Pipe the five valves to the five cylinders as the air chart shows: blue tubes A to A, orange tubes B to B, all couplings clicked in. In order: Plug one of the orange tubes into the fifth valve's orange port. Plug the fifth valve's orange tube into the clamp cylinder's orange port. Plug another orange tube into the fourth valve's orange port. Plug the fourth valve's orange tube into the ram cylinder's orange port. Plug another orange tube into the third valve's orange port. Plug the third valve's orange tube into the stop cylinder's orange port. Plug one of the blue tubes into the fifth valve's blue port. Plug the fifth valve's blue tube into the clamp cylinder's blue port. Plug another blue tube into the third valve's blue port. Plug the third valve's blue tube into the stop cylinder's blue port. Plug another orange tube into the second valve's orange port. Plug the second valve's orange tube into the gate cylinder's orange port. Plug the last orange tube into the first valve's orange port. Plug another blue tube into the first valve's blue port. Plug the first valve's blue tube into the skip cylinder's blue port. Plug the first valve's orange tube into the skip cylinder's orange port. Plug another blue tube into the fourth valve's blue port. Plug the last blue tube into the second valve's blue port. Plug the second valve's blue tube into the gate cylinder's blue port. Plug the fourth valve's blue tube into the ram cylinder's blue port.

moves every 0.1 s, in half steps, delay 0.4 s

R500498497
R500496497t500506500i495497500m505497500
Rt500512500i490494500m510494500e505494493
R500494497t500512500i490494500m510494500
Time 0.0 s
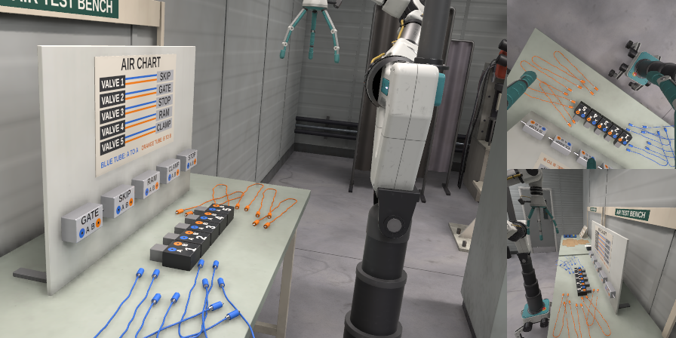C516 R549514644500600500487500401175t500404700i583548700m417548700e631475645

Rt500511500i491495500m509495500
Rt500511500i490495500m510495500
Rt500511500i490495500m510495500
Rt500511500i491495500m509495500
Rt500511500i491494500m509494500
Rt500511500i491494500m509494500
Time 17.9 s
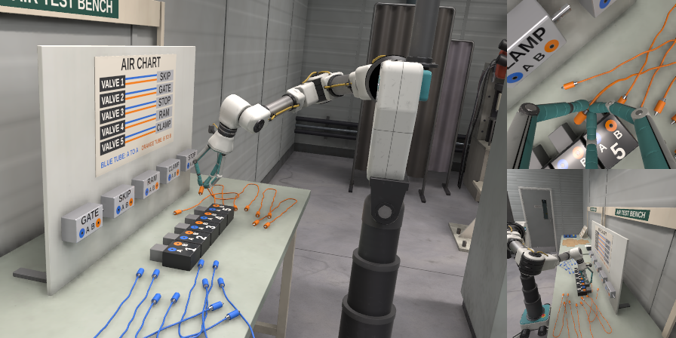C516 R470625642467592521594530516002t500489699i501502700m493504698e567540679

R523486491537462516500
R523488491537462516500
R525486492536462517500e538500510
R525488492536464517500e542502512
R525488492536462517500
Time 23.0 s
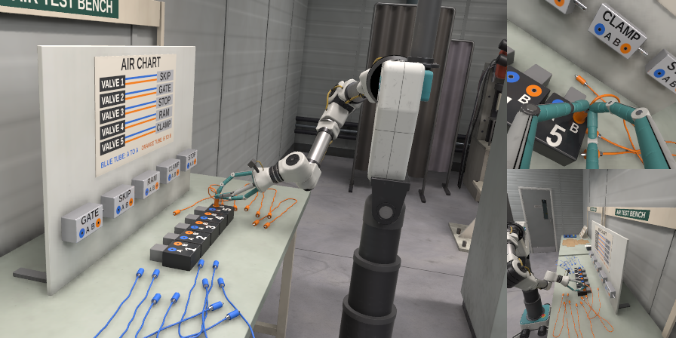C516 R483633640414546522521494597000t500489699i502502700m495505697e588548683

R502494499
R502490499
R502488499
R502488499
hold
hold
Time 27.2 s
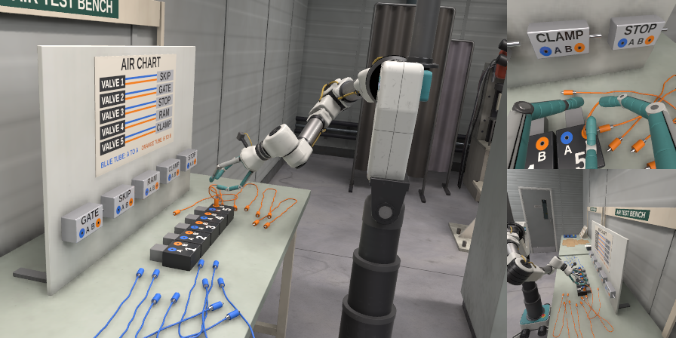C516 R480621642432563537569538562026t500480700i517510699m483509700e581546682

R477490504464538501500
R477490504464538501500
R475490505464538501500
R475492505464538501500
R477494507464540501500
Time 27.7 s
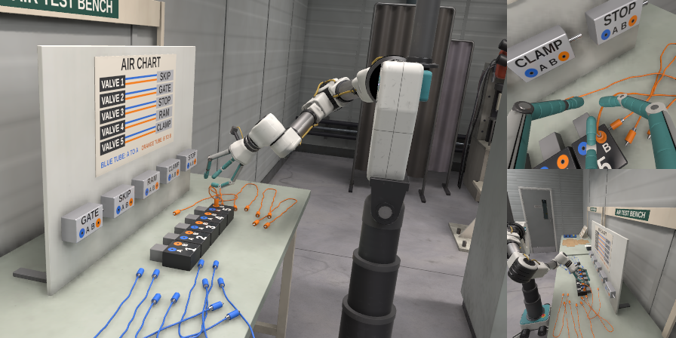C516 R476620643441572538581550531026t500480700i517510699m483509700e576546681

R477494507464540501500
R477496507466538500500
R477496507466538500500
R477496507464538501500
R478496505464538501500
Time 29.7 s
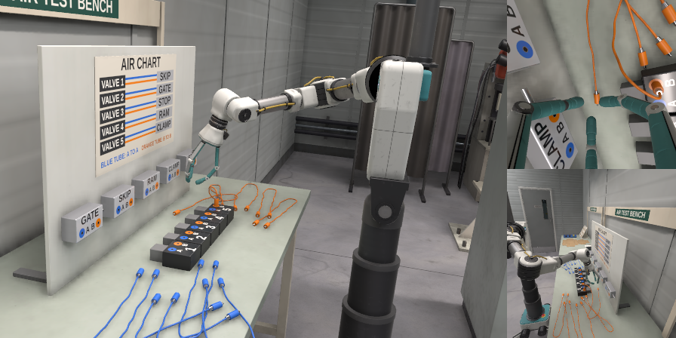C516 R459623647464593501544518412026t500480700i517510699m483509700e570545679

hold
hold
hold
R499504498490512501500
R496510501480522501500
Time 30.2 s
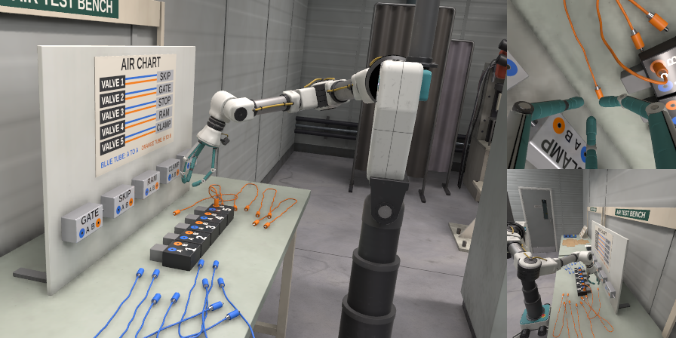C516 R457625647463593493528504404026t500480700i517510699m483509700e571546679

R493516501474528501500
R493518501476526499500
R496512498484518500500
hold
hold
hold
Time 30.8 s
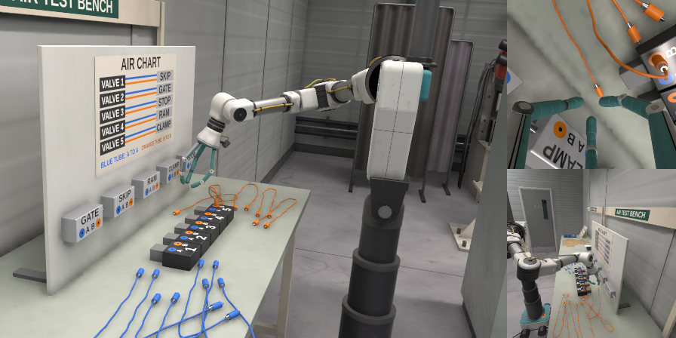C516 R456626647462592489519496402026t500480700i517510699m483509700e572547679

hold
R497522497
R495548497
R489574493498500501500
R484582493
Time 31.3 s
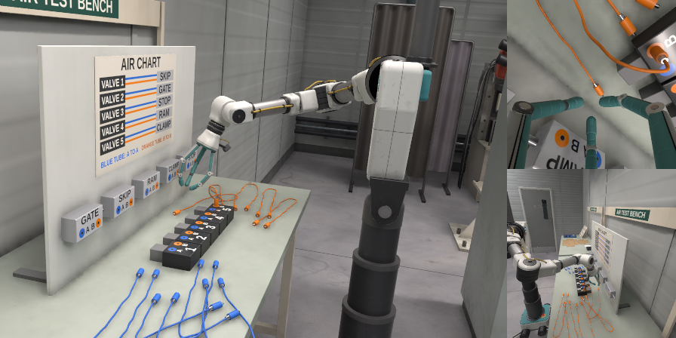C516 R455628647461591486512489401026t500480700i517510699m483509700e572548679

R481582490e475534480
R480574488501502502500
R484560490
R485542492
R492524494
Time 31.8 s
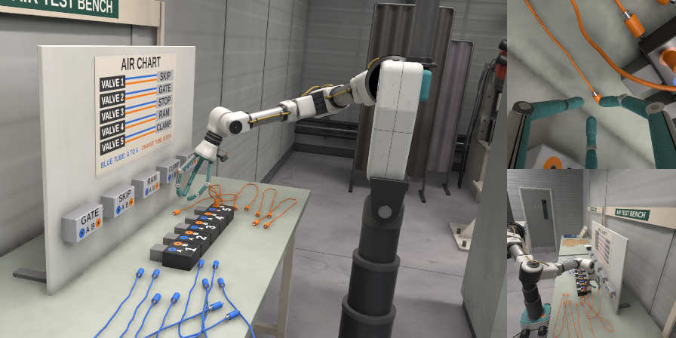C516 R453639647461591485512489401026t500480700i517510699m483509700e570552677

hold
hold
R502500499
hold
hold
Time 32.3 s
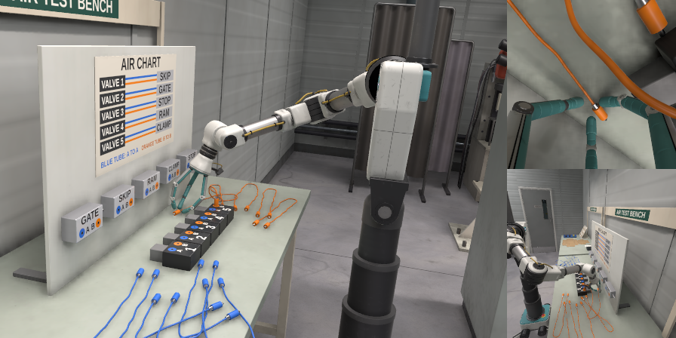C516 R449649645460591485511489401026t500480700i516510699m483509700e565557673

R502500499t500503500i499499501m503499500
R502502499t500505500i497497501m505498500
R503504497t500505500i497497500m505497500
R500504497t500505500i496497500m505497500
Rt500505500i496497500m505497500
R500502497t500505500i501500501m501500500
Rt500505500
Rt500506500
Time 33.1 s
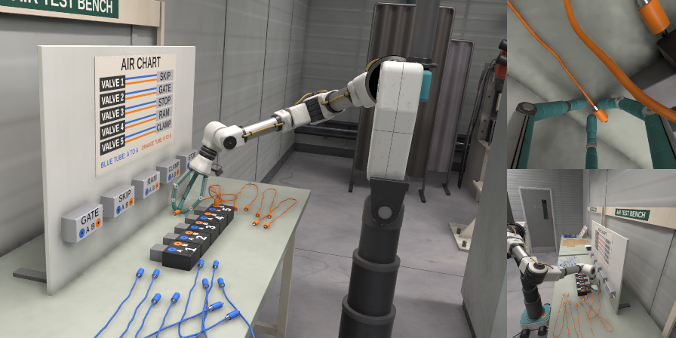C516 R449650645460591486511489401017t500485700i512508699m487508700e565558673

Rt500506499
Rt500507499
Rt500507499
R502500496
R505496496t500502499i501499500m503499499
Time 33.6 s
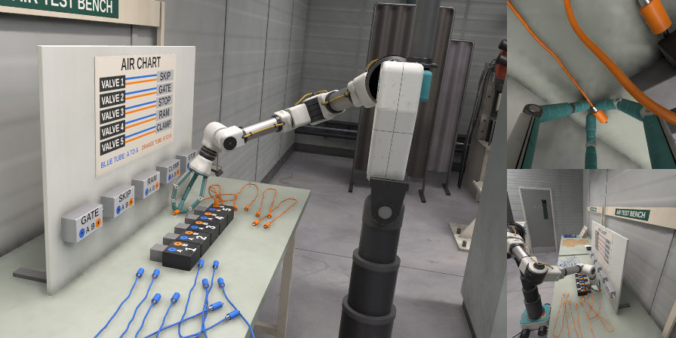C516 R449650646460591486511489401011t500491700i510507699m487507700e565558673

R506490498t500509496i492493497m512494495
R510478499t500516493i483488493m521489491
R515462503t500517493i479486491m521488491
R525440505t500510496i488491495m511495496
R535420507t500506498i493494498m505498499
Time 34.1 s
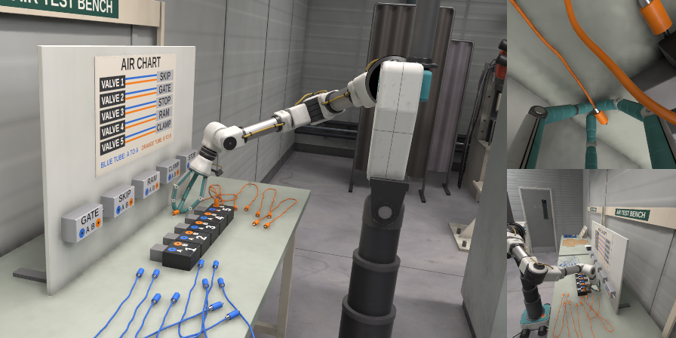C516 R449650646460591486511489401008t500496700i510508699m487507700e565558673

R542406512
R543402513i493494497m506498498
R533426508
hold
R509482498499500498500m507497498
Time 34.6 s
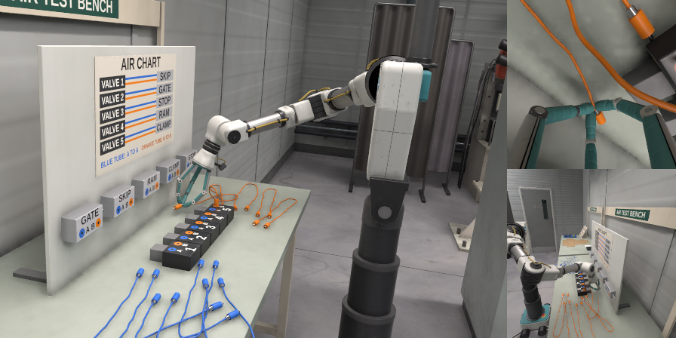C516 R453643647460591486511489401001t500498699i509507699m493503698e569554676

hold
hold
hold
R502490499496508501500
R503482497492518499500
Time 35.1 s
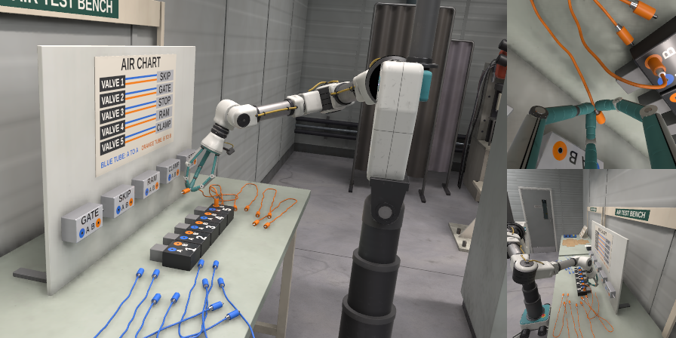C516 R458631649460591486511489401002t500498699i509507699m493503698e575548680

R506476498486530499500
R509474498482538497500
R510474497479542497500
R512474495477544498500
R513476494477546498500
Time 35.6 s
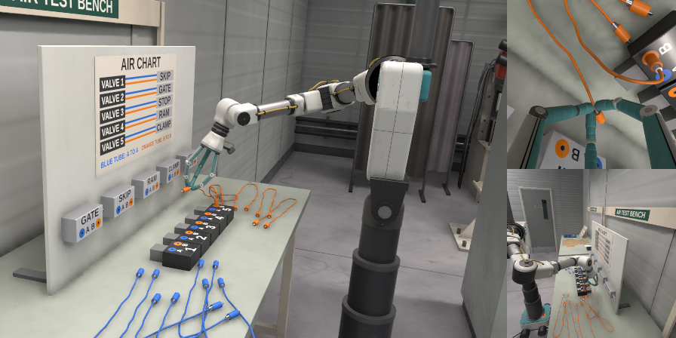C516 R458629649460590485506486401002t500498699i509507699m493503698e576548680

R517478496477546498500e526488509
R519478494477546498500
R520478493477546498500
R522480492477546498500
R522482492477546498500
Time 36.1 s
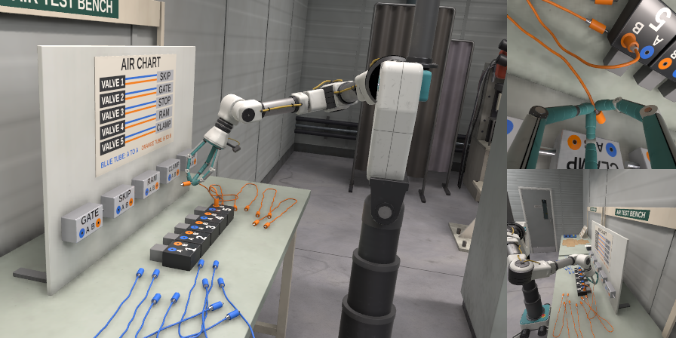C516 R460625648457589484477473407002t500498699i509507699m493503698e579547681

R522482492477546498500
R523484493477546498500
R523486493477546498500
R523486493477546498500
R516490497477546498500
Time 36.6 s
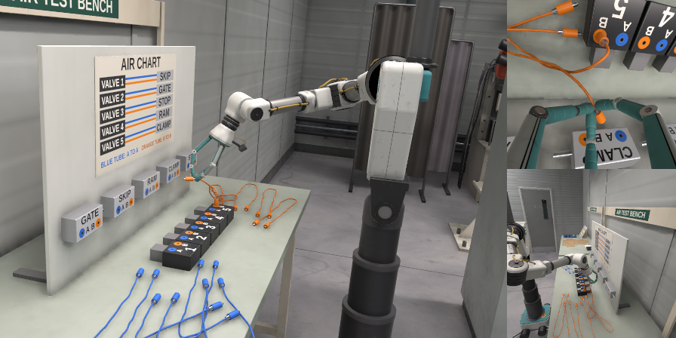C516 R463621648453587485450460424002t500498699i509507699m493503698e585545683

R507496496478546495500
R496500501479540497500
R486504502485534497500
R480504504489522499500
R479504503
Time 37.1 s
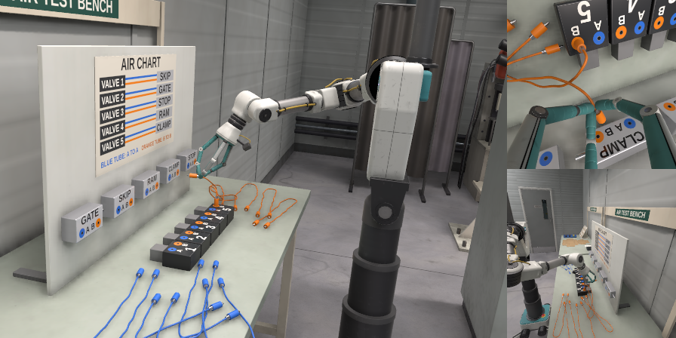C516 R467619647450586487429451450002t500498699i509507699m493503698e590545684

hold
hold
hold
hold
R494492500501502502500
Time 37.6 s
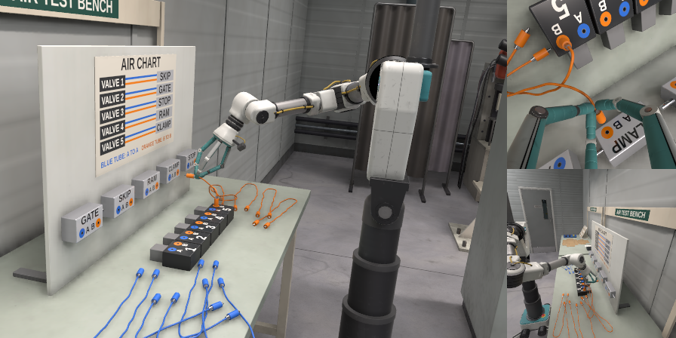C516 R464620648449585488420448469002t500498699i509507699m493503698e588547683

R487488503
R481486506
R478488505500502500500
R480492504
R481494503
R484496500
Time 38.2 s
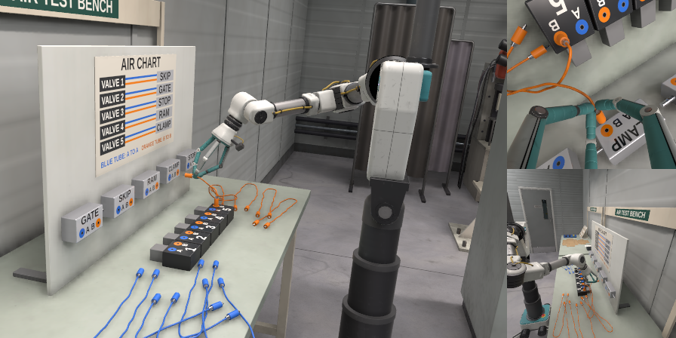C516 R462620649449585489420448469002t500498699i509507699m493503698e587547683

R486496499
hold
R494496500
hold
hold
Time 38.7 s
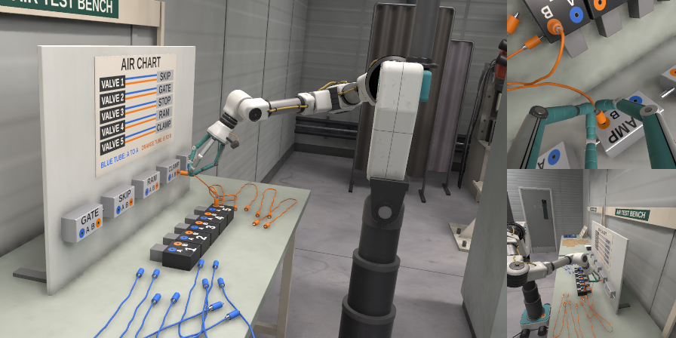C516 R458618650449585489420448470002t500498699i509507699m493503698e584548682

hold
R490494501
R484494503
R477492504
R475492505
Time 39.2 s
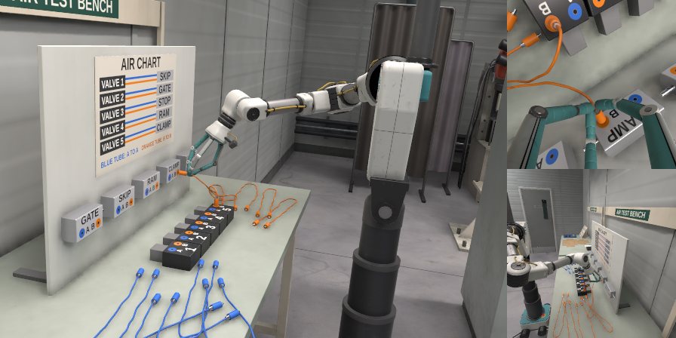C516 R457619650449585489420448470002t500498699i510506699m493503698e583549681

R479490503501502502500i491496497
hold
hold
R490496498501500502500
hold
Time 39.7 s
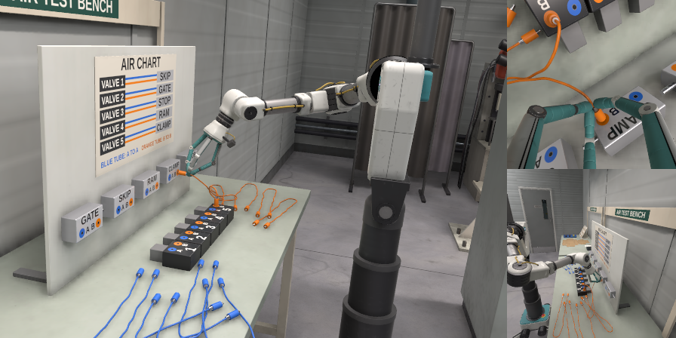C516 R456618651450586489420449470003t500495700i511503699m493500698e581549681

hold
hold
R499496498
R503496497
R507496496
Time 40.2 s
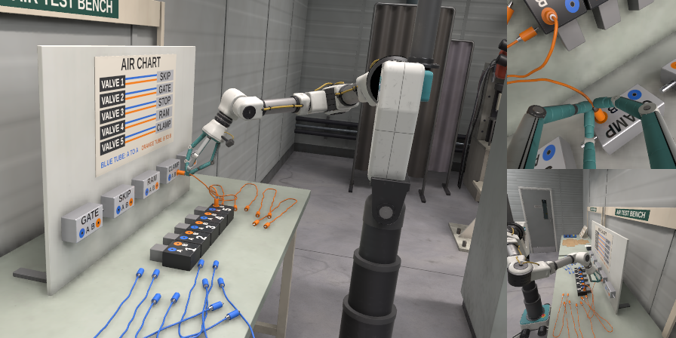C516 R455618651450586490419449470003t500495700i511503699m493500698e580549681

R510496497
hold
hold
Rt500508497
hold
hold
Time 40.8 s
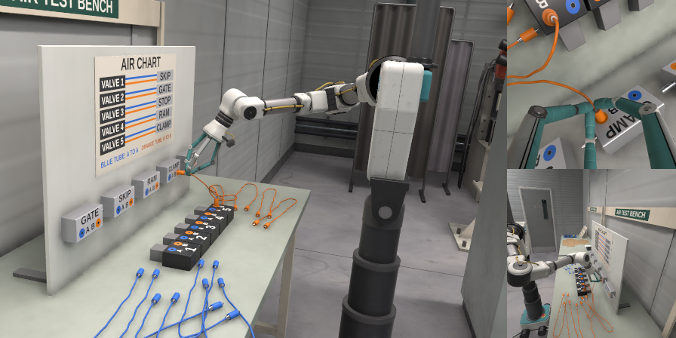C516 R455618651449586490420449470002t500497700i510505699m493502698e581549681

Rt500505498i493496498m505498498
Rt500496499i498499499m499501499
Rt500486500i505503500m493505501
Rt500483500i507504500m491506501
Rt500485501i507504501m491506502
Rt500495500i504502500
Ri501501500m498501500
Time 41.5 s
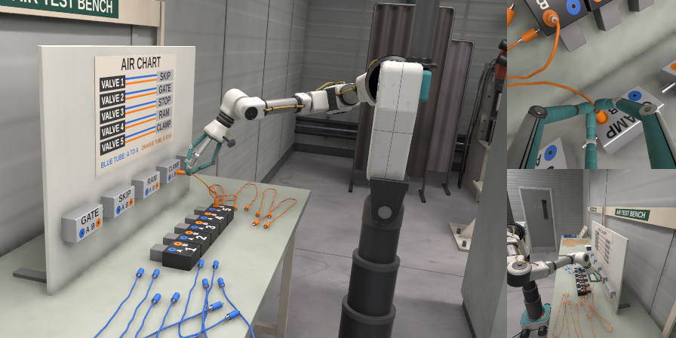C516 R456618651449585490420448470004t500496699i510506699m492504698e582549681

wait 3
R503494497
R509486498
R513478500
R518474500
R520474502500494500500
R523476502503486500500e522472510
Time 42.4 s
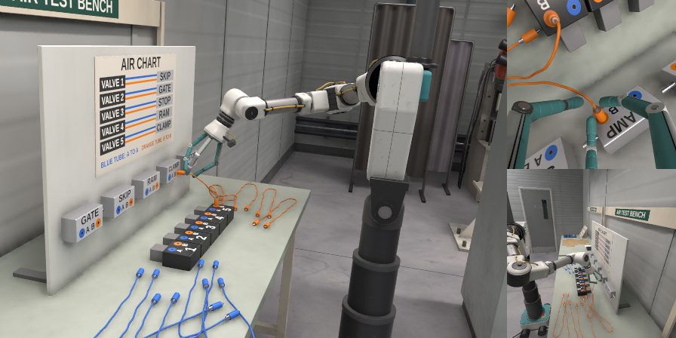C516 R456618651449585490420448470027t500480699i517510699m483510699e582549681

R525478505504474499500
R526482506507464499500
R526486506507456499500
R528492508508452501500
R528496508508450501500m501500500
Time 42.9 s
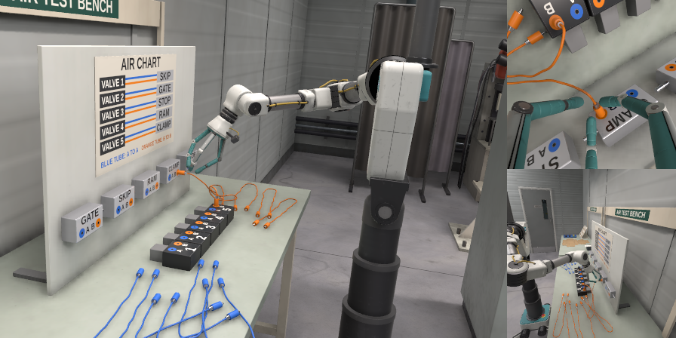C516 R459614652449585489421448468027t500480699i517510699m483510699e585546682

R528500508508450501500
R528504508509450498500
R526508506509450498500
R525512508510450499500
R524514506510448499500
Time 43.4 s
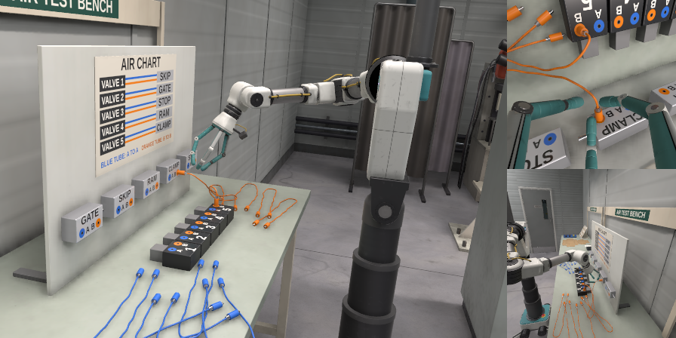C516 R464612653453586480433451445027t500480699i517510699m483510699e588541684

R522514505510448499500
R521516503510448499500
R518516503507450499500
R518518503507450499500
R517518504508450501500
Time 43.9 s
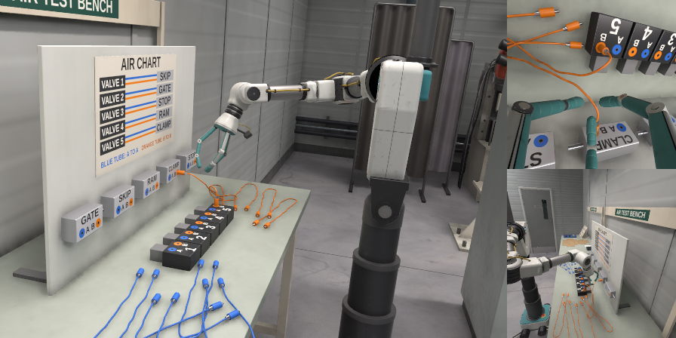C516 R470614654462588471455455423026t500480699i517510699m484510699e588540684

R517520504510450499500
R515522503510450499500
R514522501510450499500
R513524500510450499500e465510490
R511524501510450499500e462508490
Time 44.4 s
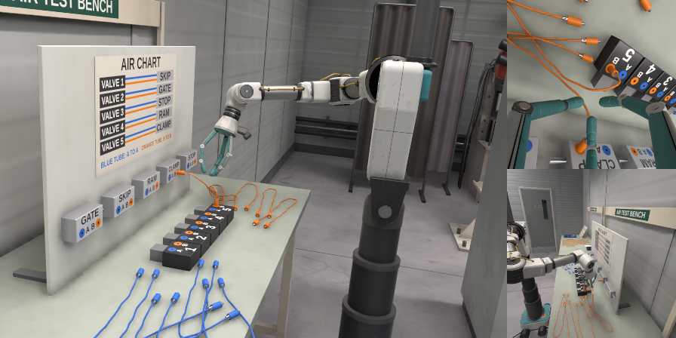C516 R474618655474590464485459410026t500480699i517510699m484510699e585542683

R511524501510450499500
R510524499510450499500
R507524499510450499500
R506526498510450499500
R504526499510452499500
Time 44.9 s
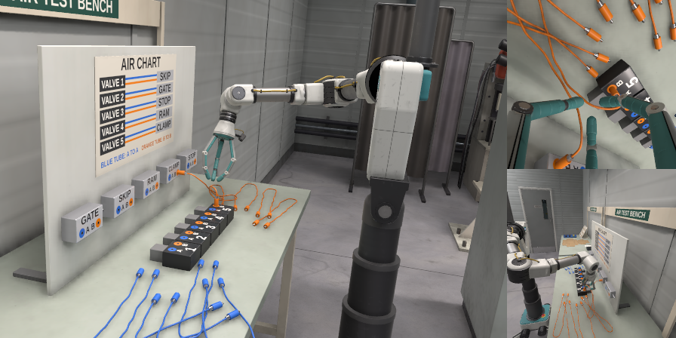C516 R477623656486592463516465408026t500480699i517510699m484510699e579544682

R503526497507458499500
R503522497506470500500
R502512496503482500500
R503506497503492500500
hold
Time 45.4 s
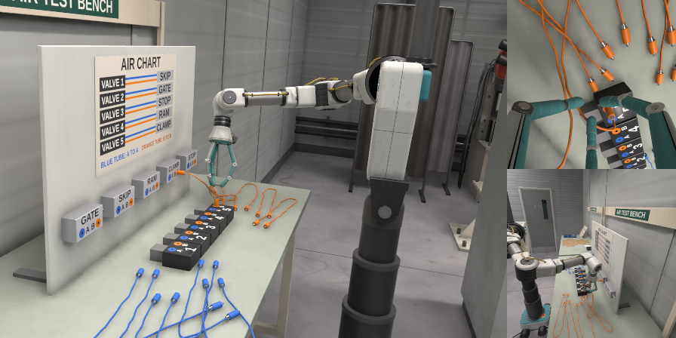C516 R479629657499594466546471416026t500480699i517510699m484510699e572546679

hold
hold
R506510495501506502500
R510524494502514506500
R515538493503522510500
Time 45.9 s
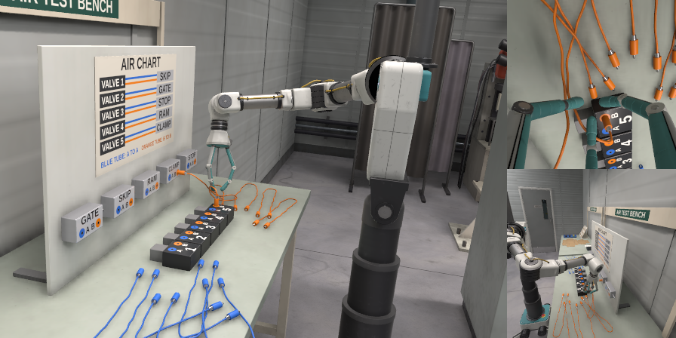C516 R480632657503595469558473423026t500480699i517510699m484510699e569548678

R515544493503530513500
R513546491505532515500
R512546492505534515500
R509546492505530515500
R509544495503526513500
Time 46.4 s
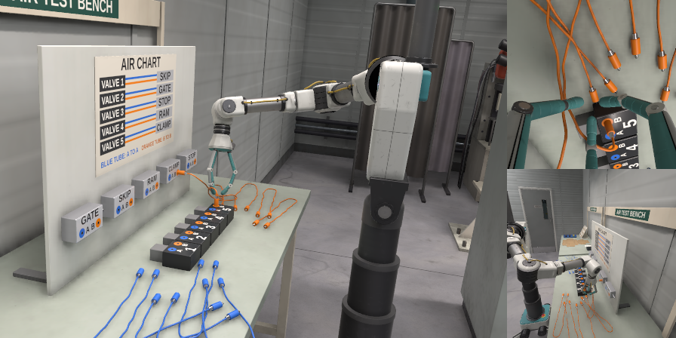C516 R480636656498595470552475418026t500480699i517510699m484510699e572549679

R506540495
R503536497501510504500e504506499
hold
R500512497
hold
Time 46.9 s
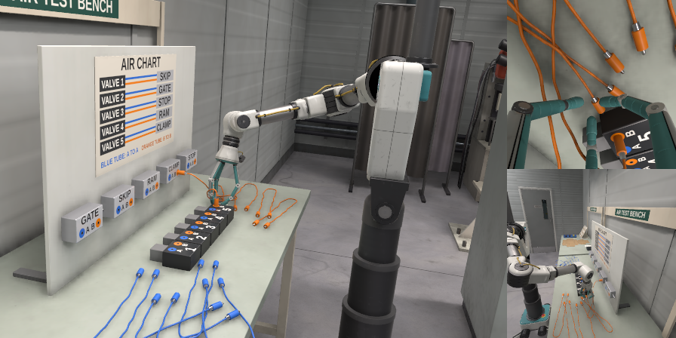C516 R481646656484595474537482409026t500480699i517510699m484510699e581551680

hold
hold
hold
hold
hold
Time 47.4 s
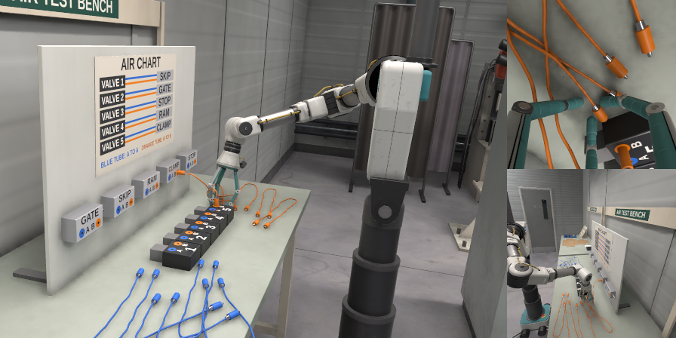C516 R481650656482595475534482408026t500480699i517510699m484510699e582551680

Rt500503500i498498500m503498500
R502500499t500504500i496498500m504497500
R500502497t500504500i496498500m504497500
R500502497t500504500i496498500m504497500
Rt500504500i496498500m504498500
Rt500504500i496497500m505498500
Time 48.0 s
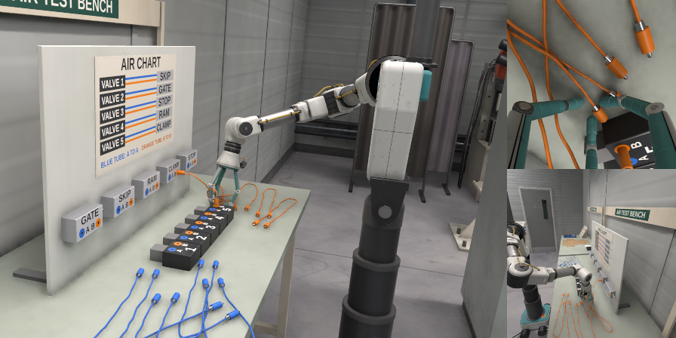C516 R481650656482595475534482408023t500482699i516509699m485509699e582551680

Rt500504501i501500500m500501500
Rt500504501i501500500
Rt500504500
Rt500505500
Rt500505500
